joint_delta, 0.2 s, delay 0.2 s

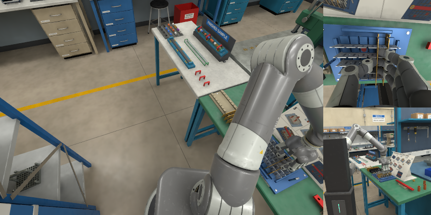R joints 13 48 -57 117 37 53 41, 289 -415 62, -8 -3 -100, -90 -43 8, 0, tips 0 -11 176, 30 9 178, 0 9 178, -30 9 178. Torso joints 816. Base. Camera 13 163 815, 58 5 -81, 9 -100 0

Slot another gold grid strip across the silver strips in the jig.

R495493493502493504502500t500499500i500502500m500502500r500502500 B500500500
